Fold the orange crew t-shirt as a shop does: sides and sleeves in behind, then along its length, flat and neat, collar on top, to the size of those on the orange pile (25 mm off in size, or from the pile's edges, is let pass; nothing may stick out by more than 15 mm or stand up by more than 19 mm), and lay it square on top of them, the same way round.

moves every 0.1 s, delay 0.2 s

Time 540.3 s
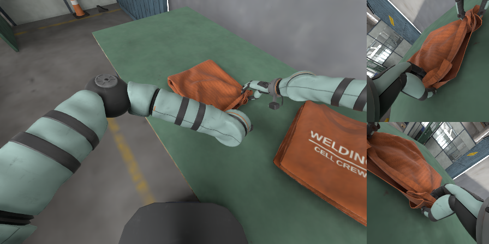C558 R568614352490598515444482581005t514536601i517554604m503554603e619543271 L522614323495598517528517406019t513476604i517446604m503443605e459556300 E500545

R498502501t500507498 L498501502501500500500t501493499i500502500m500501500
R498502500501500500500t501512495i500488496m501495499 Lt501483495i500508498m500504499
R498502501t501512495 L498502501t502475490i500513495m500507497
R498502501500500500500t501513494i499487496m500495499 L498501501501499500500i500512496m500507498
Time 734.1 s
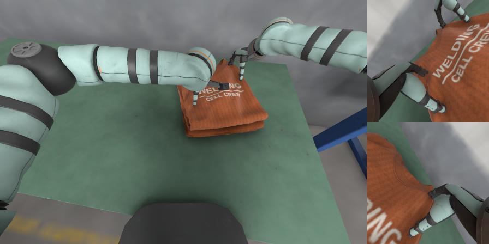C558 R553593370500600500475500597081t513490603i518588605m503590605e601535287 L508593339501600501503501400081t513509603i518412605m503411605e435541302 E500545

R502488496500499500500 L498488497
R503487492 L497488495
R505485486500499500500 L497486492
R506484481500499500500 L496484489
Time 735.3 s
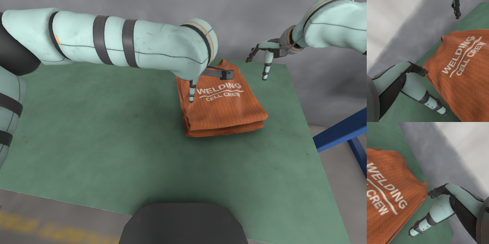C558 R564574346500600501470499595081t513490603i518588605m503590605e618525267 L504575326501600501502501400081t513510603i518412605m503411605e429526300 E500545

R507488476499498500500 L496488488
R506490480 L496490489
R504492485499498500500 L497492492
R502495490 L498494495
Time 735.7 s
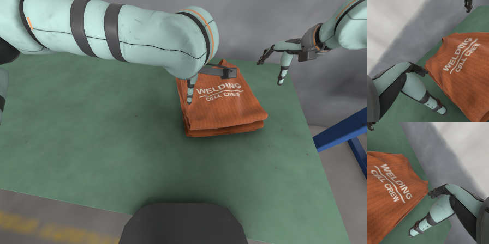C558 R567570337500600501468499595081t513490603i518588605m503590605e623523257 L503570322501600501502501400081t513510603i518412605m503411605e428521298 E500545

R501497495
hold
hold
hold
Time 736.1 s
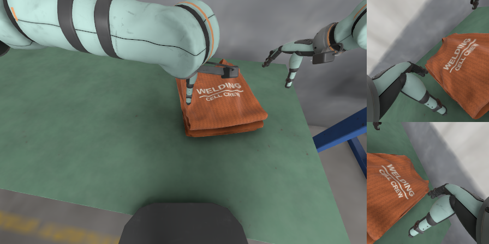C558 R568569334500600500466500594081t513490603i518588605m503590605e624522255 L502569320500600501502501400081t513510603i518412605m503411605e427519298 E500545

R497499499501496500500t500502501i500497501m500497500 L499499501500501500500t500498501i500503501m500503500
R495500499501492500500t500508501i500491501m500491500 L499500505500502500500t500492501i500508500m500508500
R493501499500490500500t500512501i500488501m500488500 L498502511500502500500t500489501i500512500m500512500
R489502500500490500500t500512501m500488500 L498503516500502500500t500488501i500510500m500512500
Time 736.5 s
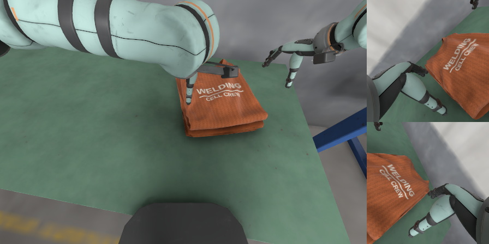C558 R568569334500600501463499593081t513490604i518587605m503588605e624523255 L502569321500600500501500400081t513509604i518414605m503412605e427520298 E500545

R486504500500490500500t500509500m500488500 L499505521500503500500t500488500i500510500m500512500
R484506500500490500500t500506499i500495498m500488500 L499506524t500489500i500512500m500512500
R483507499500491500500t499503498i500492499m500488500e494500512 L498506526500502500500t500489500i500511500m500512500
R482507499500491500500t499507499i500490499m500489500e494502513 L498506529501503500500t500493500i500506500m500507500
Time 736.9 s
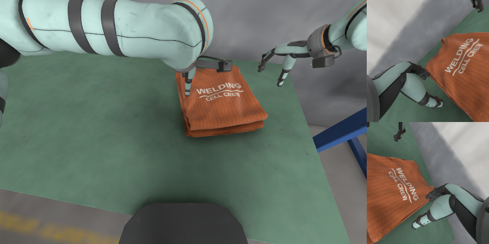C558 R563571334500600500449500586058t513504606i517575606m503573605e623524259 L502571329500600500498500400056t513495605i518428606m503427605e426526299 E500545

R481507500500490500500t500511500i500489500m500495500e493504515 L498508530501503499500t500495500i500501500m500501500
R480508500500490500500t500511500i500495500m500496500e493504515 L499509530501503499500t499500500i500502500m500502500
R480508500500490500500t500504500i500495500e493508516 L499509530t500496500i500503500m500503500
R481508500500491500500t500503500e493507515 L498508528501502500500t500497500m500502500
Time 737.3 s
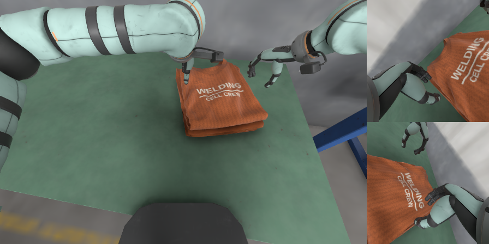C558 R555575335500600500437500577038t513512605i517563605m503562605e620524264 L502575342500600499494499400039t513487605i518436606m503435605e427534301 E500545

R483509500500491500500i500499500 L498508525500503500500t501490498i500507498m500504499
R484507499501490500500t501507499i500496500m500497500 L499508523501503500500t500499500i500501500m500501500
R485507499501490500500t500501500i501500500m500499500 L499508519501502500500t499500500i500499500m500501500
R487507499500491500500t500506499i500496500m500498500 L499507514501502500500t499502501
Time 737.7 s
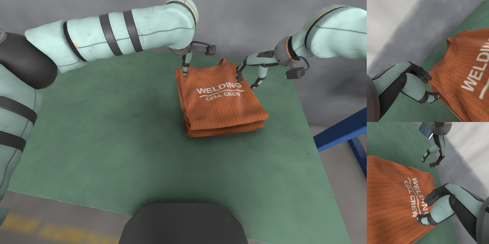C558 R548579335500600500426500567032t513516605i517561605m503561605e617527269 L502579355500600499490499401029t513481604i518441605m503438605e430539302 E500545

R489507499500493500500t500499500i500501500m500501500 L499507510501502499500t500501500
R491507499500496500500 L499507508501502499500
R491507499500497500500 L500507506
R491507500500496500500t500500501 L500507506500501500500m500501500
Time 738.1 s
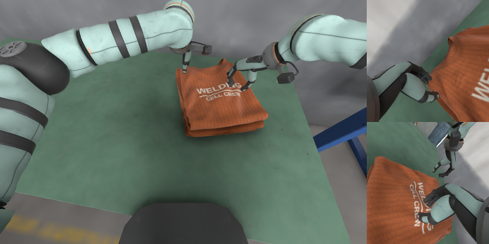C558 R543583335500600500418500558026t513520604i518559605m503559605e615530273 L502583361500600500487500401032t513483605i518439605m503438605e432543302 E500545

R491507500500496500500 L500507506500501500500t500499500
R492507499500497500500t499500500 L499507505500502500500m500501500
R493506499500497500500t500501500i500499500m500499500 L499507504i500501500
R494506499500496500500 L499506503501501500500
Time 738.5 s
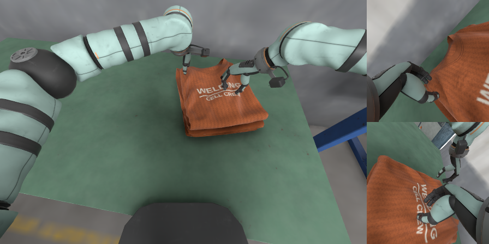C558 R539587335500600500415500553028t513519605i518560605m503560605e613532276 L502587365500600500485500401031t513483604i518439605m503439605e434545302 E500545

R496506499501496500500 L499506502501501500500
R497505499501497500500i500499500 L499506501500501500500
R498505499500498500500 L499505500
R499505499 L499504499
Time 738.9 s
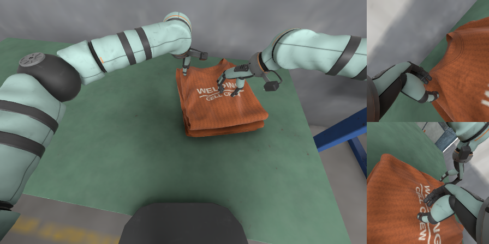C558 R537590335500600501413500549027t513520605i518559605m503559605e612534277 L502591366499600500483500401030t513482604i518439605m503439605e435547302 E500545

R499505499 L498505499
R499505499 L498505499
R499505499 L499505499
R499504498 L499504499
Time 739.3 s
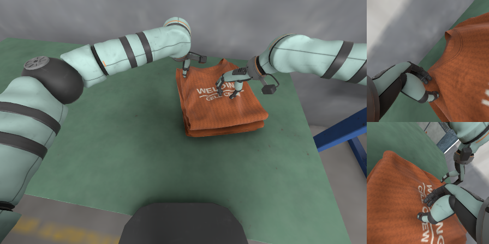C558 R537594335500600500412500547026t513520605i518558605m503559605e612536278 L502594367499600500483500402030t513482604i518439605m503439605e435549302 E500545

R499503498 L499503499
R499503499 L498503499
R499502499 L498502499
R499501499t500497500i500503500m500502500
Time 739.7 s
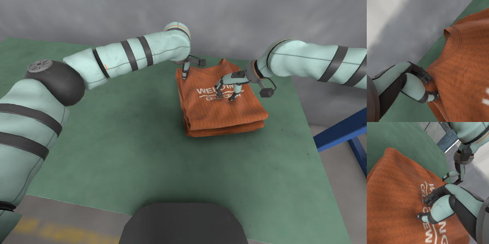C558 R537596335500600500412500547026t513520605i518558605m503559605e612537278 L502596367499600500483500402030t513482604i518439605m503439605e435550302 E500545

Rm500503500 L499500499
Rt500496499i500504500 L498499499
Rt500495499i500505500m500505500 L498499500
Rt500495500i500505501 L498499500
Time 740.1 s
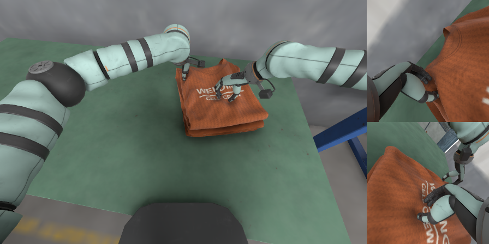C558 R537596335500600500412500548030t513518605i518560605m503561605e612537278 L501597367500600500483500402030t513482604i518440605m503439605e435551302 E500545

Rt500492500i501507500m500507500 L497499500
Rt500492500i501506500m500506500 L497498500
R499500499t500491500i501507500m500508500 L497498500
Rt500492500i500506500m500506500 L497499500
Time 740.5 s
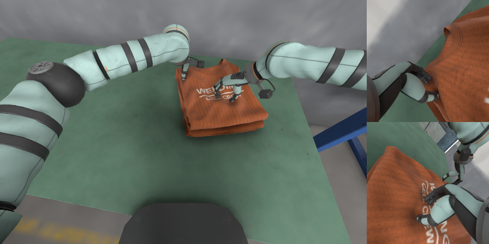C558 R537596335500600500412500548040t513513604i518567605m503566605e612537278 L500597368500600500483500402030t513482604i518440605m503439605e434551302 E500545

Rt500492500i500507500m500506500 L497499500
Rt500492500i499506499m500502500
Rt500492500i499506500 L498499500
Rt501491500i500502500m500502501 L498499500t499500500
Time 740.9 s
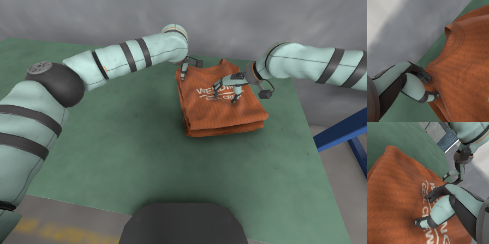C558 R537597335500600500412500548055t512506604i518574605m503573605e612538278 L500597368499600500483500402030t513482604i518440605m503439605e434551302 E500545

Ri500499500m500503500
Rm500503500
Rt500499500m500499500
Rt500510501i500495501m500496500
Rt500518501i500491501m500494500
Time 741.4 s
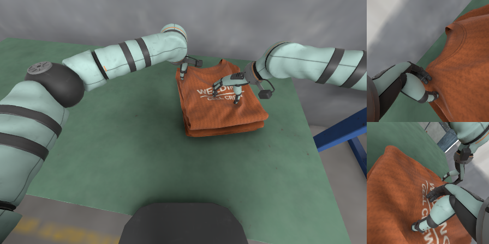C558 R537597335500600500412500547065t513498604i518576605m503575605e612537278 L499597368500600500483500402030t512482604i518440605m503439605e434551302 E500545

Rt500520500i500490501m500494500 Lt501500500
Rt500513499m500495499
Ri500495499m500494499
Rt500504499i500494499m500492500
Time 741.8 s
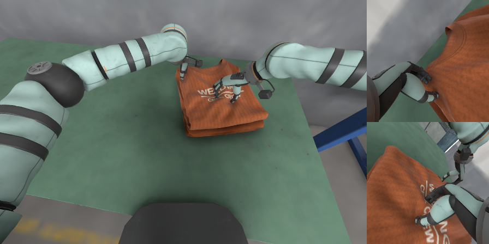C558 R537597335500600500412500548039t513516605i518567606m503569605e612538278 L499597368499600500483500402030t513482604i518440605m503439605e434551302 E500545

Rt500501499
hold
Rm500496500
hold
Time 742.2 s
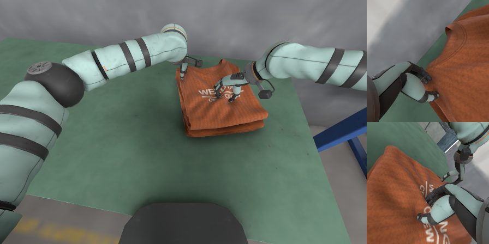C558 R537597335500600500412500548032t513518604i518562605m503562605e612538278 L499597368499600500483500402030t513482604i518440605m503439605e434551302 E500545

Rt500500501
Rt500499501
hold
Rm500499500
Ri500499500
hold
Rt500496501i500504501m500505501
Rt500488501i500512501m500514501
Rt500483500i500518500m500520500
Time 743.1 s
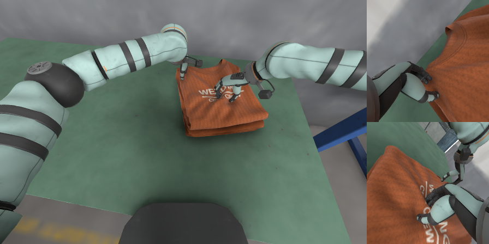C558 R537597335500600500412500548033t513516605i518562605m503560605e612538278 L499597368500600500483500402030t513482604i518440605m503439605e434551302 E500545

Rt500484499i500515499m500518499
Rt500486498m500512499
Rt500490498m500504499
Rt500492498m500501500
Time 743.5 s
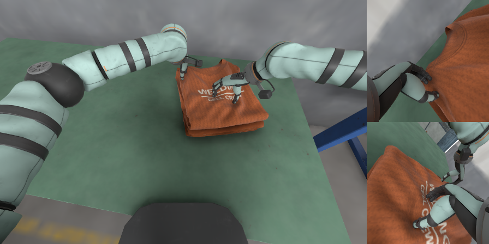C558 R537597335500600500412500548067t513500605i518580605m503580605e612538278 L499597368500600500483500402030t513482604i518440605m503439605e434551302 E500545

L499498499
hold
Rt500499500
Rt500501501
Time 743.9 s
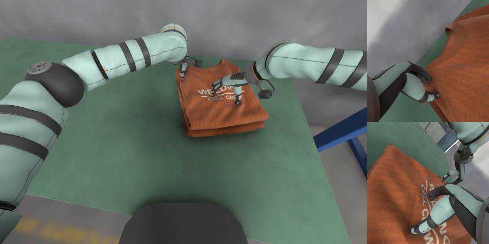C558 R537597335500600500412500547075t513493603i518581605m503581605e612538278 L499597368499600500483500402030t513482604i518440605m503439605e434551302 E500545

Rt501502501
Rt501503501
hold
Rt500503500
hold
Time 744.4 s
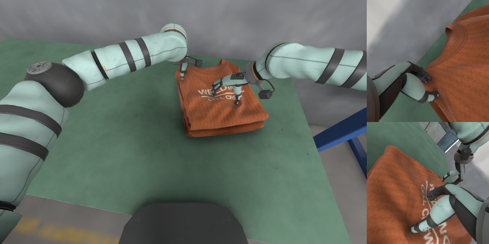C558 R537597335500600500412500548071t513498604i518581605m503581605e612538278 L499597368499600500483500402030t513482604i518440605m503439605e434551302 E500545

Rt500502500
hold
Rt500502501
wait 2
R500497499t499501500 L499498499
R500495499 L498496499
R499493499 L498493499
R499491499 L498491498
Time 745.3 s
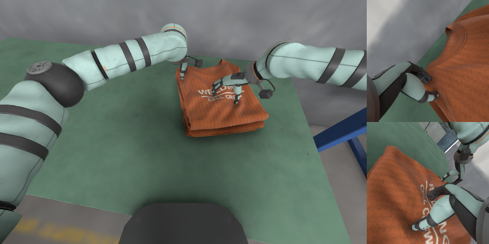C558 R537596335500600500412500547070t513499605i518581605m503581605e612537278 L499596368499600500483500402030t513482604i518440605m503439605e434551302 E500545

R499489499t500499500 L498489498
R500488499 L499487499
R500487499 L499486499
R501487499500501500500t500497500i500503500m500502500 L499486497t500503500i500497500m500497500
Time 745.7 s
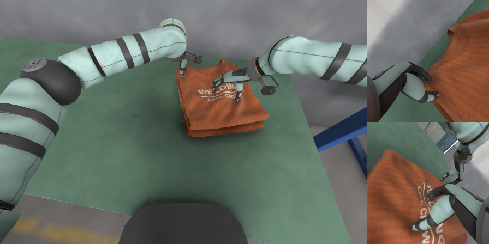C558 R537592335500600500412500547070t512498605i518581605m503581605e612536278 L499592368499600500483500402030t513482604i518440605m503439605e433549302 E500545

R505485499500504500500t500495500i500504500m500504500 L498483494500499499500t500508500i500491500m500491500
R510482499500507500500t500497500i500503500m500503500 L498480490500498499500t500503500i500497500m500497500
R515481498500509500500t500494498i500506499m500507500 L498479485500498500500t500506500i500494500m500494500
R517482498500509500500 L498479481500497500500t500509500i500491500m500491500
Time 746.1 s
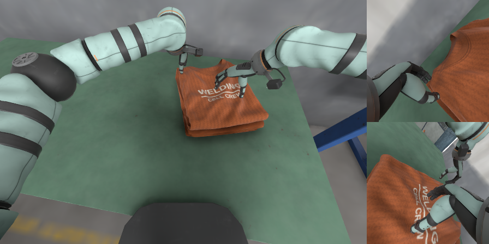C558 R540586335500600500415500553078t512494605i518584605m503584605e614532275 L499586366500600500484500401041t513487605i518434605m503434605e432545302 E500545

R517484498500509500500 L499482479500497500500t500515500i500485500m500486500
R516486498500510499500 L500486478500497500500t500518500i500483500m500483500
R515487498500510499500 L500488475t500516499i500486499m500484500
R516488498500509500500e504490489 L500488472500498500500t500510498i500491498
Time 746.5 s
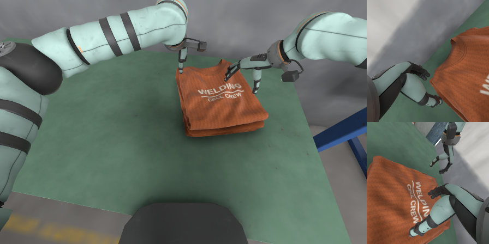C558 R548580335500600500424500564081t512490603i518589604m503589605e618528269 L498579358500600501489501401067t513500605i518420606m503421605e428540301 E500545

R517488498500509500500e505493489 L500488470500497500500
R516488497500510500500e505494489 L502489468499497500500
R516489497500510500500 L503490467499497500500
R516489498500510500500 L503490467t500501500
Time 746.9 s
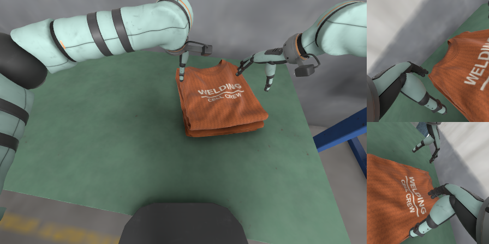C558 R556575335500600500435500576081t512490603i518589604m503590605e621525263 L499574344501600501493501400081t513510603i518414605m503411605e425535300 E500545

R515490498500509500500 L502491468499498500500
R514490498500509499500 L502491470499497500500
R513491498500510499500 L502492472500497500500
R512492498500510500500 L502493474500497500500
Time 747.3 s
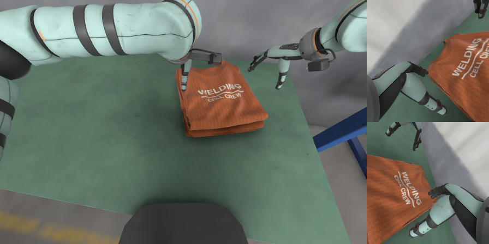C558 R563571334500600500447500585081t512490603i518589604m503590605e623523258 L501571330501600501497501400081t513511603i518414605m503411605e424528299 E500545

R509493498500510500500 L502494477
R507495498500509499500 L502495481499498501500
R504496498500509500500 L501496486499497500500
R503496499500509500500 L500497491500497500500
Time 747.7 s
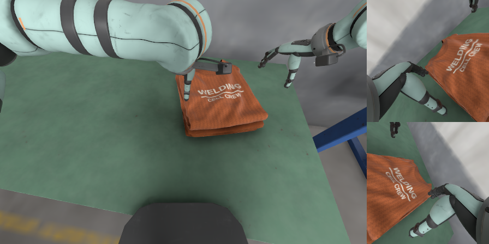C558 R567569334500600500459500591081t512490603i518589604m503590605e624522255 L502569322500600501500501400081t513511603i518414605m503411605e426522298 E500545

R501497499500506500500
hold
hold
hold
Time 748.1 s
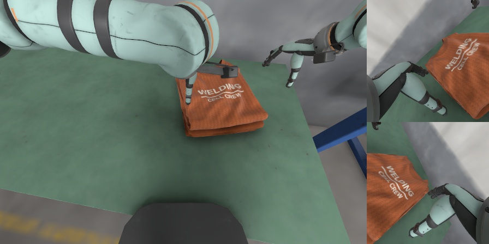C558 R568569334500600500467500594081t512490603i518589604m503590605e624522255 L502569320500600501503501400081t513511603i518414605m503411605e427520298 E500545

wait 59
R501497499 L496497497
R503495499 L492495496
R506492499 L485493494
R508490499 L479490492499500500500
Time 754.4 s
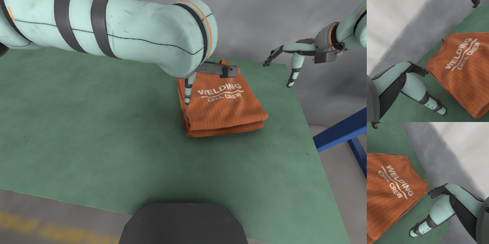C558 R569568334500600500467500594081t512490603i518589604m503590605e624522254 L500568320500600501502501400081t513511603i518414605m503411605e426519297 E500545

R510488499 L475488491
R512486499 L472487490
R514485499500500499500 L470486489
R514486499 L469485489
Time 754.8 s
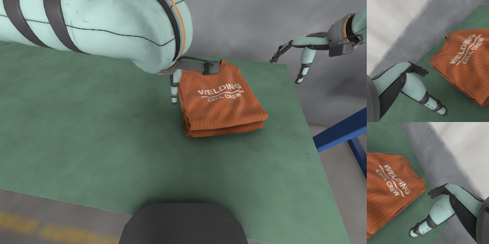C558 R574564334500600500467500594081t512490603i518589604m503590605e625521251 L490564316501600500502500400081t513511603i518414605m503411605e415516293 E500545

R514486499 L469486489
R514486499 L471487490
R512487499 L474488491
R510490499 L478489492
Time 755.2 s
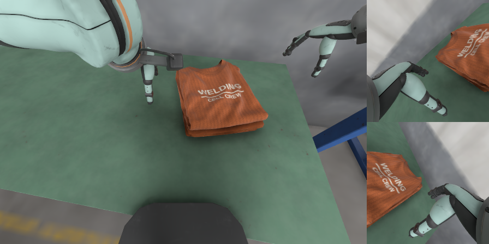C558 R581558334500600500467500594081t512490603i518589604m503590605e626520248 L477558312501600500502500400081t513511603i518414605m503411605e402513285 E500545

R507492499 L484492494
R504494499 L490495496
L495497497
R500498499
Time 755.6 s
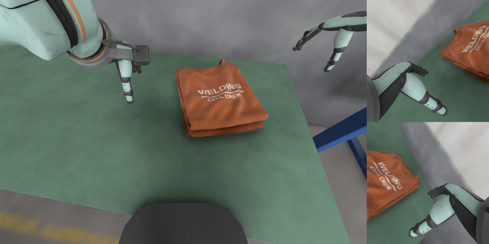C558 R585555334500600500467500594081t512490603i518589604m503590605e626520247 L470555310500600500502500400081t513511603i518414605m503411605e396512279 E500545

hold
hold
hold
hold
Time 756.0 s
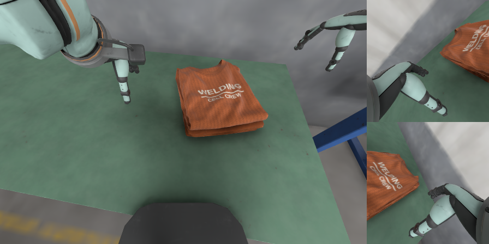C558 R585555334500600500467500594081t512490603i518589604m503590605e626520247 L470555310500600500502500400081t513511603i518414605m503411605e395512279 E500545

hold
hold
hold
hold
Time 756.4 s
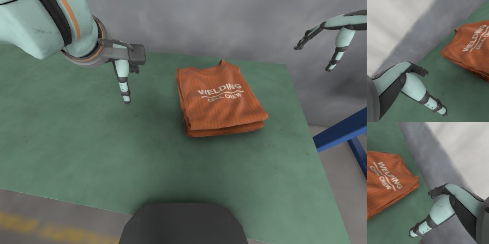C558 R585555334500600500467500594081t512490603i518589604m503590605e626520247 L470555310500600500502500400081t513511603i518414605m503411605e395512279 E500545

hold
hold
hold
hold
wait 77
done
